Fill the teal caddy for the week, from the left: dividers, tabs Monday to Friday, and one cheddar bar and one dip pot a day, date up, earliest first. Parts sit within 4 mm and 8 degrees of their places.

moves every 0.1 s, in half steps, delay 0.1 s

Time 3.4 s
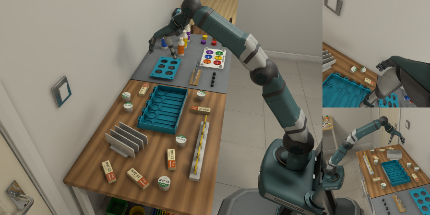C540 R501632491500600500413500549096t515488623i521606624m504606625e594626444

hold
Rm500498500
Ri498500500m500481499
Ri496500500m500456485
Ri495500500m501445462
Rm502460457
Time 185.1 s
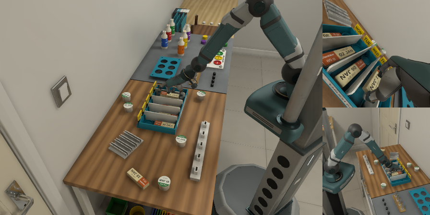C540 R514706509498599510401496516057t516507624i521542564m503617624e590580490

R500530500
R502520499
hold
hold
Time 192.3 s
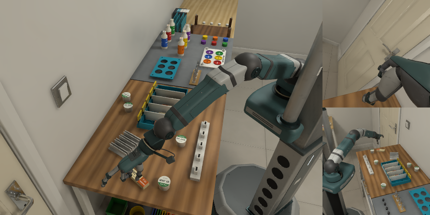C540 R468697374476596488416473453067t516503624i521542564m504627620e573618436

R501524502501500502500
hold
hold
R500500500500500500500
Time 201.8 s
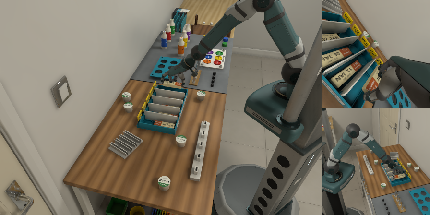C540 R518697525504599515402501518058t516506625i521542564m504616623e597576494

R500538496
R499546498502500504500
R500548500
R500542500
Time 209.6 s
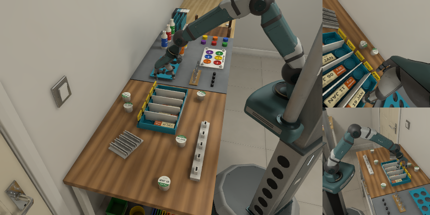C540 R501683520518598505403517518048t515504625i515592626m506543575e592580492

R412534501494512510500t500505500i500494500m500500499
R405536500493514513500i500498500m500500499
R402536499494514514500t500507500i500493500
R402538499492514515500t500516499i501484499m500500497
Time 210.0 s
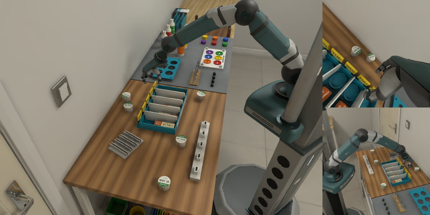C540 R482690520511599499404511527039t515510625i515584625m506544574e579593494

R401538500492514515500t500501500i500498500m500500501
R402538499492514515500t500495500i500505500
R405536500491512514500m500500502
R411534499493512513500
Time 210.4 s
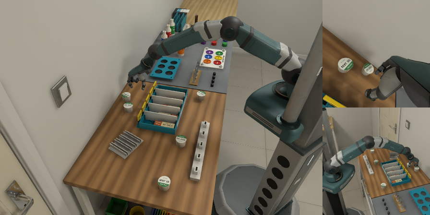C540 R462698519502600492407504535036t515512624i515582625m506543574e568611495

R430528501495508512500
R453518500496506509500
R478506500
R491502500
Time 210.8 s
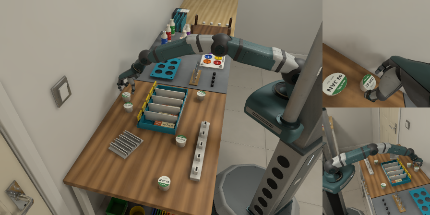C540 R451702519496599489408501540038t515511624i515583625m506543574e563626495

hold
hold
R500512500
R500524500
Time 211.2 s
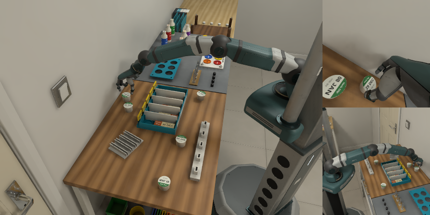C540 R450703519496599489408500540038t515511624i515583625m506543574e563626495

R500530500
R500528500
R500516500
hold
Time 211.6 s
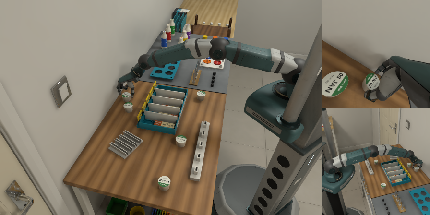C540 R450708519496599489408500540038t515511624i515583625m506543574e562630496

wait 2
Rt500506500i500489500
hold
Ri500495500
Rt500499500
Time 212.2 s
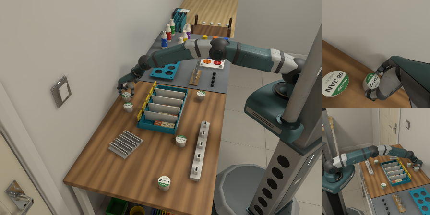C540 R450708519496599489408500540029t515515624i515575625m506543574e562630496

Rt500503500i500497500m500500499
Rt500507499i500492499m500500497
hold
Rt500509499i501491499m500500497
Rm500500497
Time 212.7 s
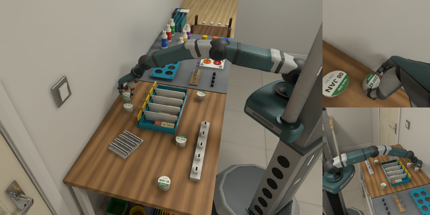C540 R450708519496599489408500540027t515516624i515573625m506544571e562630496

Rm500500497
Rm500500497
R500492500m500500497
R500476500
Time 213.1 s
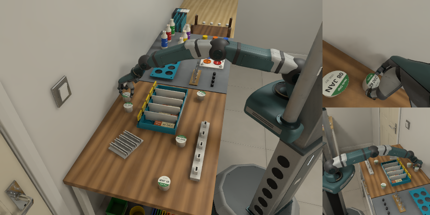C540 R450708519496599489408500540027t515516624i515573625m506544567e562629496

R502452499m500500497
R503428501
R505414493501500502500
R514410479502496504500t501508499m500501498
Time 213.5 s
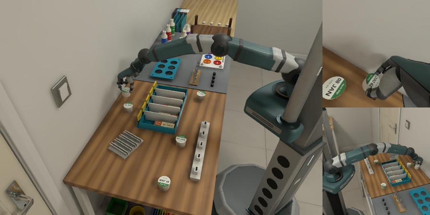C540 R451695519495599489408500540027t515516624i515573625m506544564e564621495

R529426456503492505500
R547452430504488507500
R560478412505486509500
R565492405505486509500
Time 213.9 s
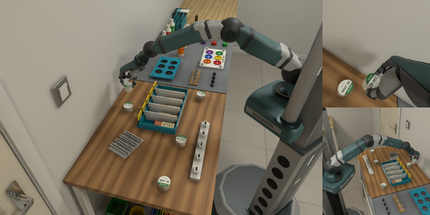C540 R459684506490599492406493533027t515516624i515573625m506545563e572600489

R566500402503484510500
R566502402503484510500
R566502402503484510500
R566502402503484510500
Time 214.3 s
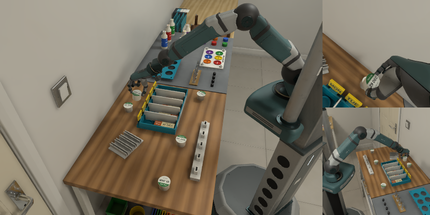C540 R472684487483598493404485521027t515516624i515573625m506545563e582587481

R563506406500484509500
R560516412500486509500
R544526434499488507500
R523534466
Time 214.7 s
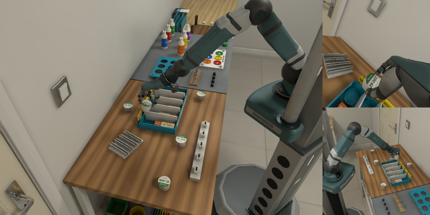C540 R484687470477597492403478511027t515516624i515573625m506545563e587581475

R505530488
R499518498
hold
hold
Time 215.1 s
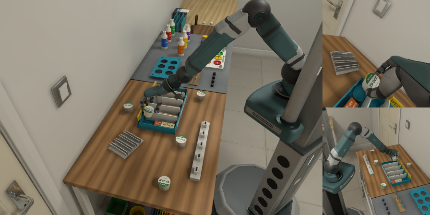C540 R484691469477597491403478511027t515516624i515573625m506545563e586583474

R500512500500498500500
R497528499503498501500
R497542499
R497548499
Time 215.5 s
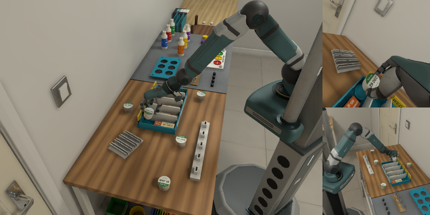C540 R484696469477597492403477510027t515516624i515573625m506545563e583586474

R500546500
R500540500
R501528502
R501520502
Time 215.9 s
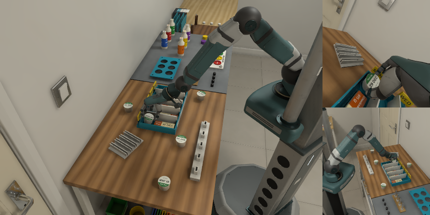C540 R484704469477597492403477510027t515516624i515573625m506545563e578590474

hold
R500502500
R500500500
hold
Rt500506500i500494499
Rt500502500i500498500
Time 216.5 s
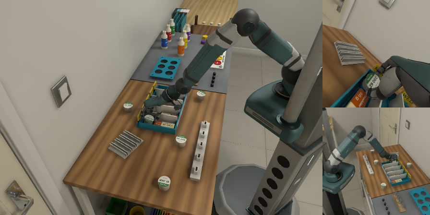C540 R484706469477597492403477510027t515516624i515573625m506545563e578591474

Rt500499500i500501500
Rt500497500i500503500
Rt500495500i500505500
Rt500495500i500508500m500499505
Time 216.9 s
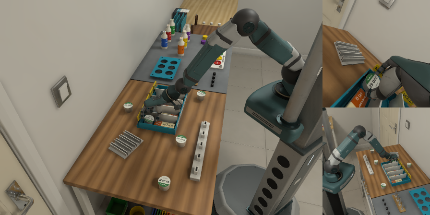C540 R484706469477597492403477510032t515513625i515576626m506545563e578591474

Rt500499500i500506500m500498507
Ri500502500m500499507
Rm500500506
Rt500501500m500501504
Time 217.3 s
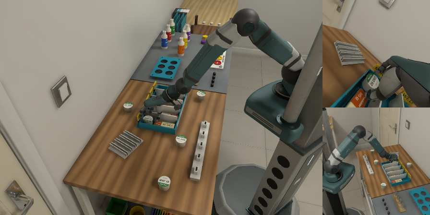C540 R484706469477597492403477510035t515512624i515581626m506543571e578591474

R500496500
R500486500m500500502
R503474501
R509450504
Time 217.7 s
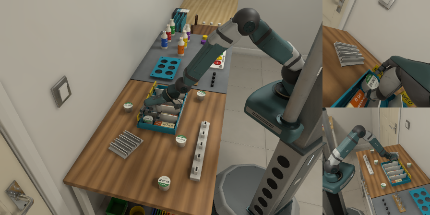C540 R484703469476597492403477510035t515512624i515581626m506543574e579590474

R520430512499502498500
R545434530498508496500
R569454550496512493500
R582476561495516491500
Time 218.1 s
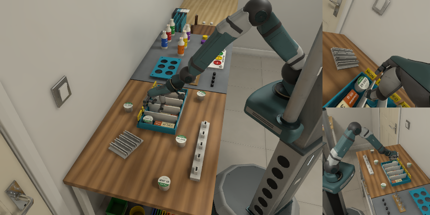C540 R492691474478597492403479515035t515512624i515581626m506543574e590579476

R586492565497516490500
R590500568497518490500
R591500570497518490500
R590500572498518492500
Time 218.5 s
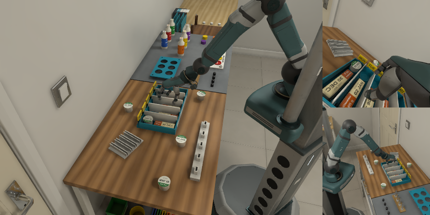C540 R511690487483598492405486527035t515512624i515581626m506543574e600572480

R590502572500518491500
R590502572499520489500
R590500572499520489500
R592500571501520488500
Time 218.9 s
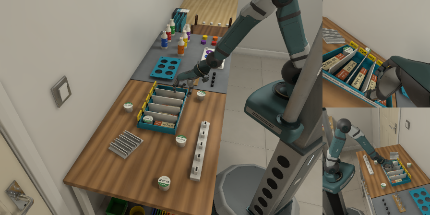C540 R529690501488599493409492540035t515512624i515581626m506543574e610567484

R590500572501520488500
R590504572502520490500
R586514570502518490500
R570536556502516490500
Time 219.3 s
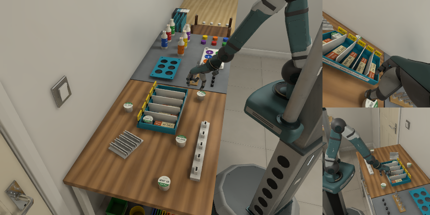C540 R547691515494600494414497552035t515512624i515581626m506543574e619565486

R549554542501510493500
R526556527
R512544514502502499500
R505524506
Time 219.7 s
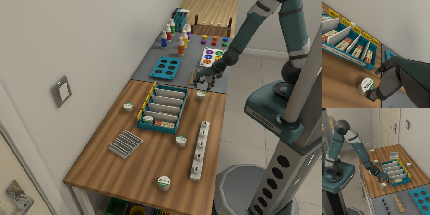C540 R554701520497600495417500556035t515512624i515581626m506543574e612568492

hold
hold
hold
R498512501t500498500i500502500
R498524501
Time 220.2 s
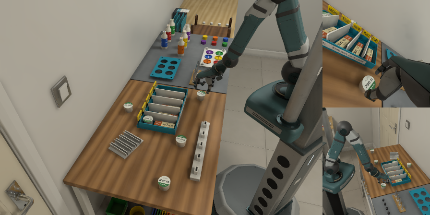C540 R554703520496600495417500556035t515512624i515581626m506543574e611569493

R498530501
R500528500
R502518499
hold
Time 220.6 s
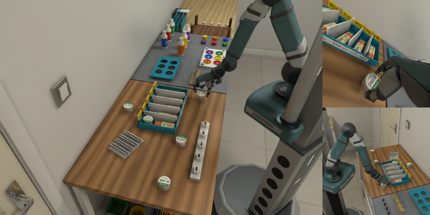C540 R554708520496600495417500556037t515511624i515583626m506543574e605572496

hold
hold
Rt500511500i500489500
Rt500504500i500497500m500500499
Rt500503500i500498500m500501500
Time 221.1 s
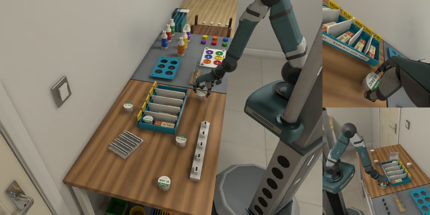C540 R554708520496600495417500556030t515515625i515577626m506543574e605572496

R500500500t500503500i500495500
hold
Rt500504500i500498500
Ri501496499m500499499
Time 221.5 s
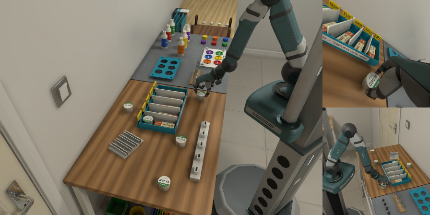C540 R554708520496600495417500556028t515517625i515575626m506544574e605572496

Rt501507499i501492499m500500497
Rt501508498i501491498
Rt501509498i501490498m500500497
Rm500500497
Rm500500497
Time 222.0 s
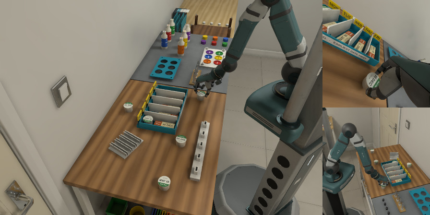C540 R554708520496600495417500556026t515518624i515574625m506544571e605572496

Rm500500497
R500490500
R500474500m500500497
R500450500
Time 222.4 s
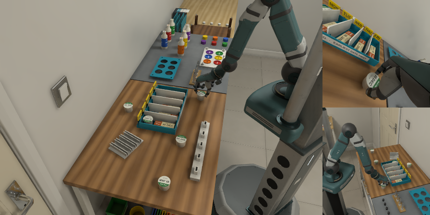C540 R554707520496600495417500556026t515518624i515574625m506544567e607571495

R500426500m500500497
R491412496500498500500
R476410485499496503500
R451430471500490504500m500501498
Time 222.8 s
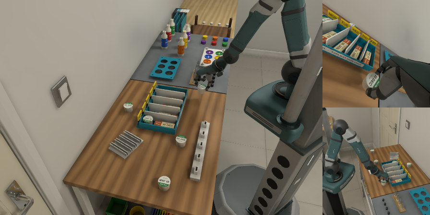C540 R553692520496600495417499555026t515518624i515574625m507544564e622564486

R426458458501484506500
R407484447502480508500
R400496442501480511500
R398500439502480512500
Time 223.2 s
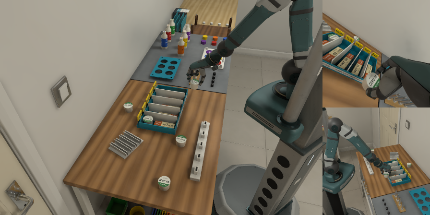C540 R537684511492600496411495545026t515518624i515574625m507545562e618565484

R398500439504478512500
R398502439503478510500
R398502439503480510500
R398502439504480512500
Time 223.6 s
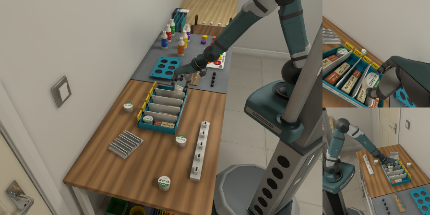C540 R516684500486599496406488531026t515518624i515574625m507545562e606569483

R398500439505480513500
R401506441506482511500
R408516445506484511500
R432526457505488509500
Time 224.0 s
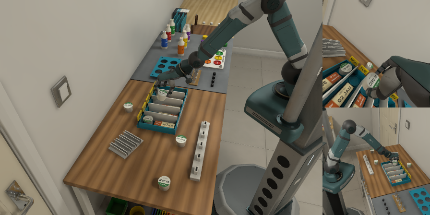C540 R496685488480598498404481518026t515518624i515574625m507545562e594577480

R465534476
R491530491501498502500
R499518498
hold
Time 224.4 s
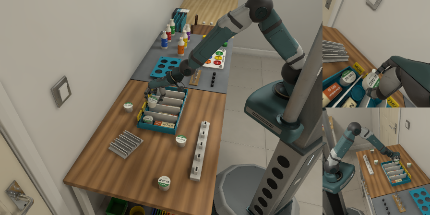C540 R489691484477597498403478513026t515518624i515573625m507545562e588581479

R500500500
hold
R501506502
R499520503
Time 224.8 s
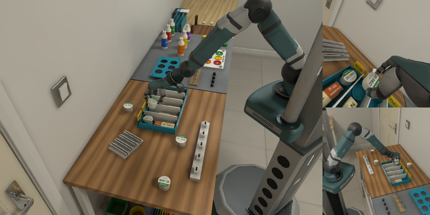C540 R489691484477597498404477514026t515518624i515573625m507545562e588581480

R497536504498502501500
R498548501
R500548500
R500544500
